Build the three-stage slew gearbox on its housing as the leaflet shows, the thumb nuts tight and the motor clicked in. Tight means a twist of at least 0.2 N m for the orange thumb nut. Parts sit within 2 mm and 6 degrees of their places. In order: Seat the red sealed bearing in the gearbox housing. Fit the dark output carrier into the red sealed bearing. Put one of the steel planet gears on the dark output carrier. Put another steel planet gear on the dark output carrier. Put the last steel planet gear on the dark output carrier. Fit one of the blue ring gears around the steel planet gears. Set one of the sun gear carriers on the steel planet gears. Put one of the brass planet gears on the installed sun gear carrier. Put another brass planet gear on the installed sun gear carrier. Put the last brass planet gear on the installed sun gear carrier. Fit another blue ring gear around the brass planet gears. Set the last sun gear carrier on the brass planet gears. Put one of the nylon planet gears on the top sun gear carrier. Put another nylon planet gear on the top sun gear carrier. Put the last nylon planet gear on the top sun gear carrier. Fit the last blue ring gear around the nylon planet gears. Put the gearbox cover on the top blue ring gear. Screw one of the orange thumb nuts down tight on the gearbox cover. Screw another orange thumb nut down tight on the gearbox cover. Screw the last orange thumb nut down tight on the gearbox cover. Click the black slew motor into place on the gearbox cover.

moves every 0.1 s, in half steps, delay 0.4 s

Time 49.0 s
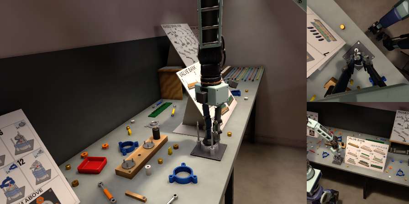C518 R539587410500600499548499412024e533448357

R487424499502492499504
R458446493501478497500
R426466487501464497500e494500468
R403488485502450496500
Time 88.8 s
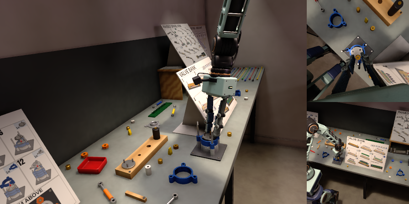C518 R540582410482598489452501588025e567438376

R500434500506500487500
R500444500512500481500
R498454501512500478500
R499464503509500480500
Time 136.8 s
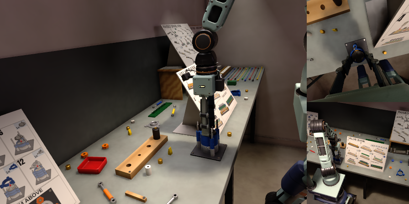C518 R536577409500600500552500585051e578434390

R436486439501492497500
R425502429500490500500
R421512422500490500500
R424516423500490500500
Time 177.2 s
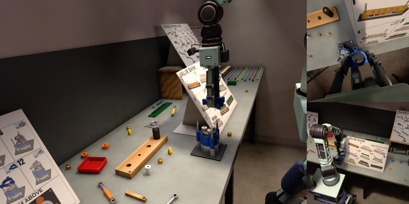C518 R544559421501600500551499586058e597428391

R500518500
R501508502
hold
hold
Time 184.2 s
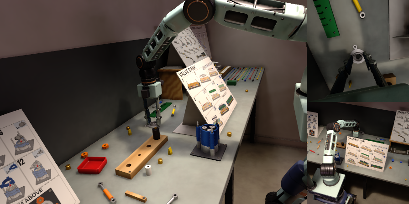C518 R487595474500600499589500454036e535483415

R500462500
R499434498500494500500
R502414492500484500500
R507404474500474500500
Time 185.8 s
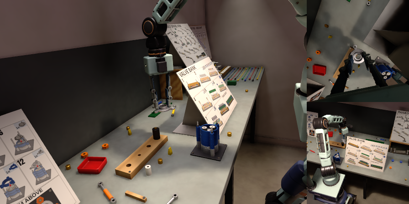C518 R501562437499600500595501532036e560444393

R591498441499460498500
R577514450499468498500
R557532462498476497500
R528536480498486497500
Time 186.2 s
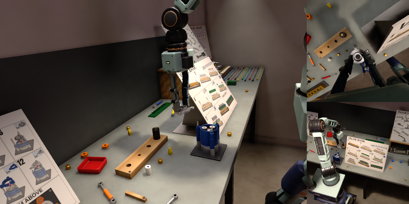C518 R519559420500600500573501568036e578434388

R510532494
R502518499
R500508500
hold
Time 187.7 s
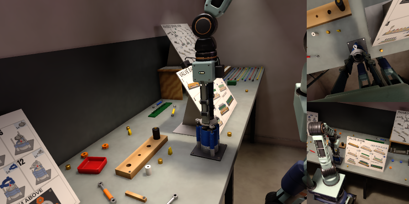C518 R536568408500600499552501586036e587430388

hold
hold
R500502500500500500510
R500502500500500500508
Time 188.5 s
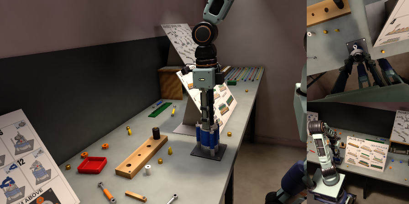C518 R536573409500600499552501586038e582432388

R500484500
R502466503500500500492
R511452514500496500493
R526450531500492500500
R546464559500486500500
R561480580502482499500
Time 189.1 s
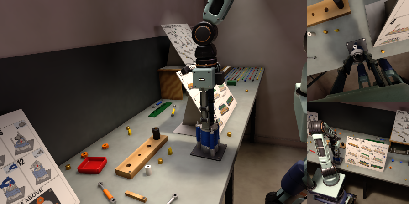C518 R536572409500600499552501586044e583432388

R568494590501478497500
R571502590501476497500
R571506590502474499500
R572508589502472499500
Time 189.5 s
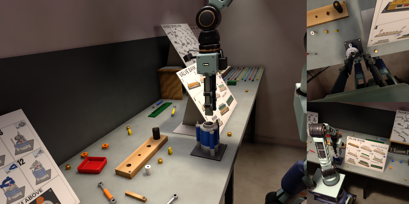C518 R542563415499600499546501589037e595428390

R573510591502470499500
R572510592502470499500
R570508593503468498500e472510534
R572508592502468496500e470514540
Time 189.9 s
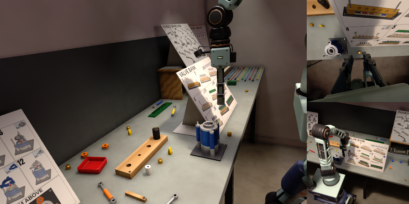C518 R557562434499600499530501595037e599427395

R572508592502466496500e474516549
R573510591502466499500e481518557
R569508589502466499500
R571508590502464499500
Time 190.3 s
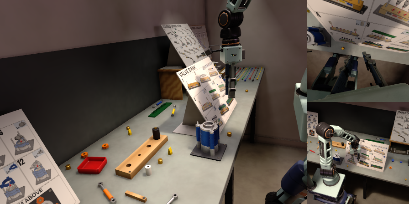C518 R572564453499600498508502600037e596429401

R566508591502466499500
R561510594502466499500
R551510600502466499500
R539508608502468499500
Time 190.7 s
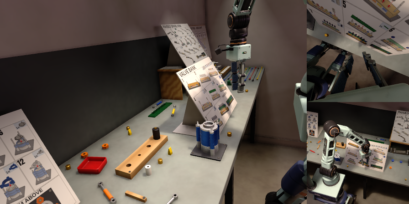C518 R587565473500600499482501598037e592433413

R520508608502470499500e497548575
R503508611503470501500e493554572
R483512609503472501500
R471516605503474501500
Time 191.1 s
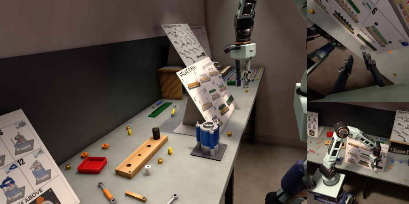C518 R600567494500600499458501591037e593439430

R466534597503476501500
R467556587503480501500
R476574560503484501500
R486576530503486501500
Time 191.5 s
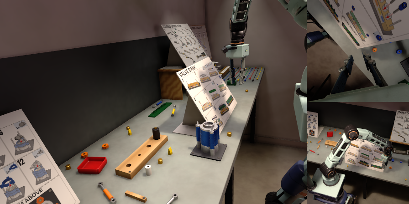C518 R602569518500600499439501579037e592451446

R495560510
R497540502503498501500
R498518501
R500508500
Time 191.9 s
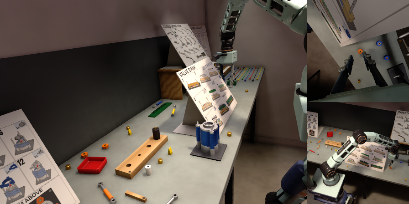C518 R596580535500600498427501568037e591468460

hold
hold
hold
hold
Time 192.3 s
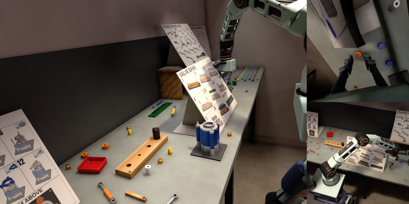C518 R595589537500600499425501566037e591473463

hold
R497508499
R497518499
R498522501
R500520500
R500514500
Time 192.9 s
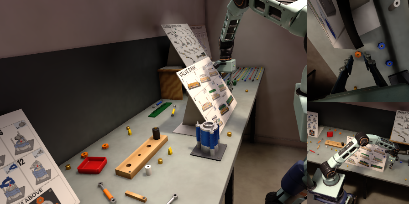C518 R595589537500600500425500566037e591473463

R500510500
hold
hold
R502500499498500501463
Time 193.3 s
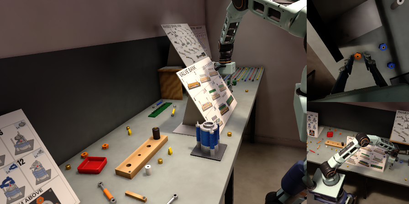C518 R595593537500600500425501566037e591475465

hold
hold
hold
hold
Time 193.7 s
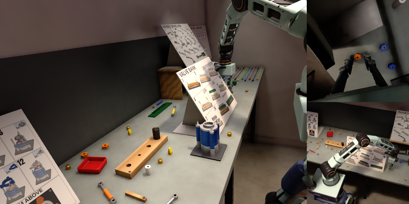C518 R595595537500600500425500566037e591476465

hold
hold
hold
R500486500
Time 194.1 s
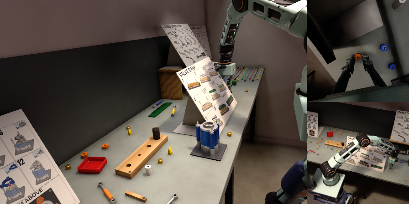C518 R595595537500600499425501566025e591476465

R500466500e494482487
R503440498e496466479
R510424494500500500500e505454474
R528416485e515444467
R548420470e523440465
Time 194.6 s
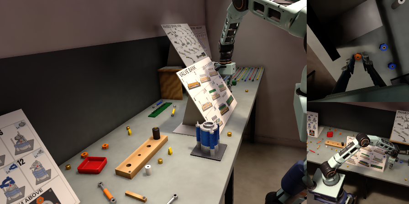C518 R595593537500600499425500566025e592476465

R564428463e531440462
R571442458e532446464
R570456461e530458469
R559466466
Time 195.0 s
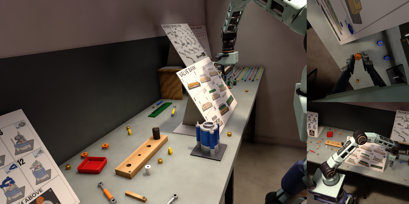C518 R599577534500600500425500566025e592466459

R542480476
R525488484
R512494493
hold
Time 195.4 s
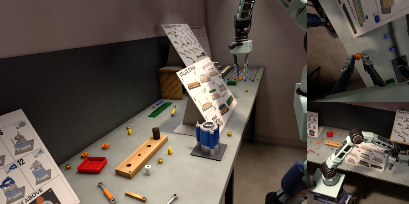C518 R614565526499600500425499566025e599454451

hold
R500502500
hold
B500502500
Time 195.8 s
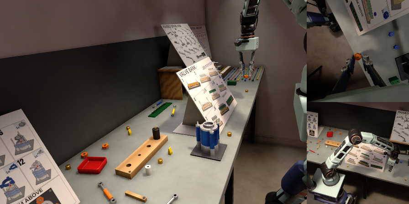C518 R618562523499600499425500566025e602451448

B500506500
B500510500
B500514500
B499518500
B499521500
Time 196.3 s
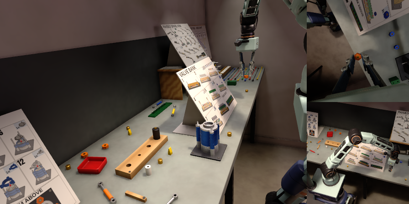C518 R618563522499600499425500566025e602451448

B500524500
B500527500
B500530500
B499533500
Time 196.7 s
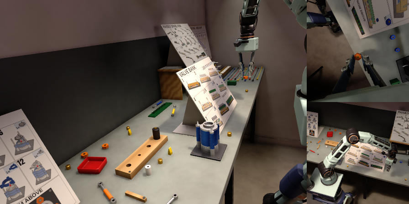C518 R615563518499600499425500566025e599451443

B499535500
B499536500
B499538500
B499539500
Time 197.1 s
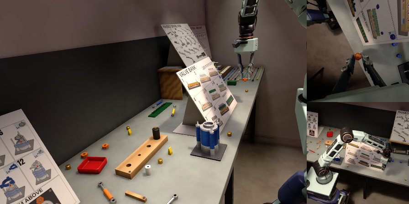C518 R610563507500600499425500566025e593451433

B500539500
B500539500
B499538500
B499536500
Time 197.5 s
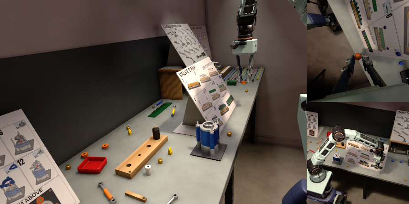C518 R602563494499600499425500566025e586451420

B499536500
B500535500
B500532500
B499529500
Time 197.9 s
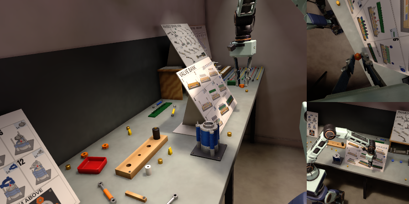C518 R594563479500600499425500566025e578451405

R501500502 B499526500
B500524500
B500521500
B500517500
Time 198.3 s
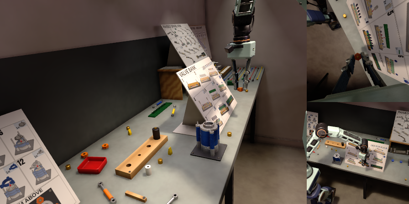C518 R586562466500600499425500566025e570451392

B499513500
B500509500
hold
B504501500
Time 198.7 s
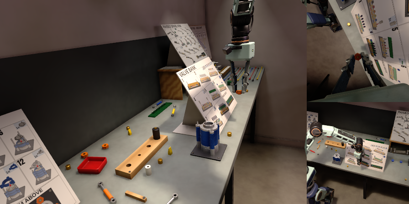C518 R581562457500600499425500566025e565451383

B515500500
B529500500
B537499500
B533499500
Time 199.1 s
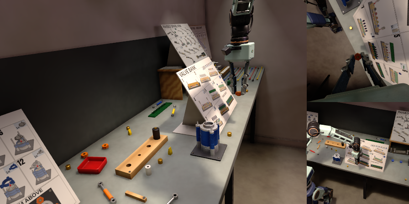C518 R579562453500600499425500566025e563451379

B519500500
hold
hold
R502500499501500502500
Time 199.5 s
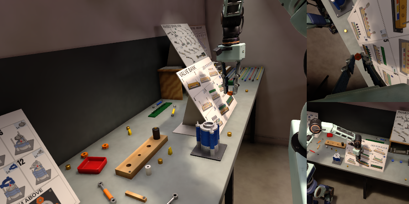C518 R570562459499600499425500566025e554451385

hold
hold
R494498487
R486496471
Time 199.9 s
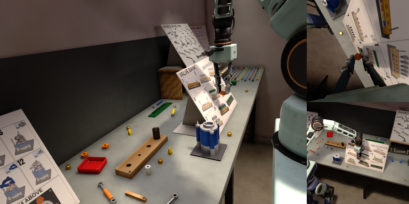C518 R566562461500600499425500566025e550451387

R475490445
R466488427
R460486414
R456486407
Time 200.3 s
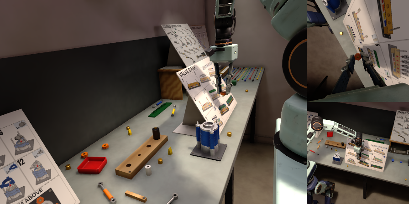C518 R566563460499600499425500566025e550450386

R456486403497500499500
R456488403
R454494404
R456502407
